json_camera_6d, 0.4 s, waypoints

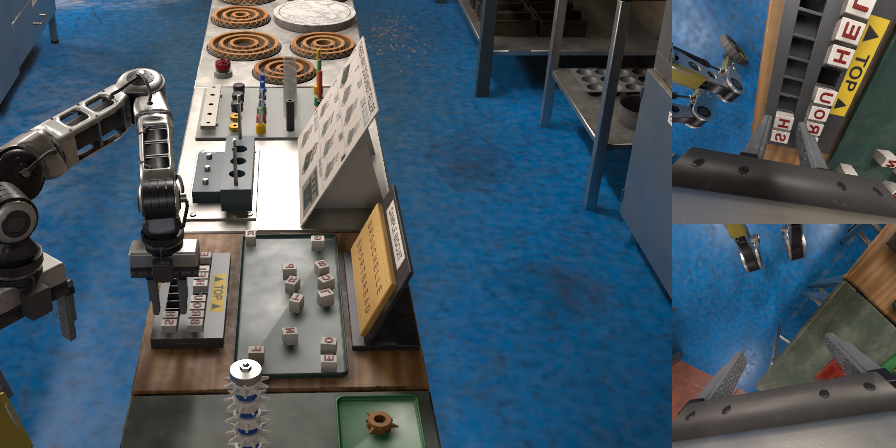R -398 166 1261, -2 86 51, 62 -39 68, 110. L -284 140 1657, -1 86 51, 100 -2 4, 35. Base. Camera 1020, 2 -86 -51
{"right": {"position": [-0.398, 0.166, 1.261], "rotation": [-0.782, -0.327, 0.530, 0.623, -0.388, 0.679], "gripper": 0.110}, "left": {"position": [-0.284, 0.140, 1.657], "rotation": [-0.042, -0.508, 0.860, 0.999, -0.016, 0.039], "gripper": 0.035}, "base": [0.000, 0.000, 0.000]}

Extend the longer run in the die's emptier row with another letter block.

{"right": {"position": [-0.398, 0.166, 1.261], "rotation": [-0.782, -0.327, 0.531, 0.623, -0.388, 0.679], "gripper": 0.110}, "left": {"position": [-0.149, 0.147, 1.628], "rotation": [0.030, -0.509, 0.860, 1.000, 0.017, -0.025], "gripper": 0.035}, "base": [0.000, 0.000, 0.000]}
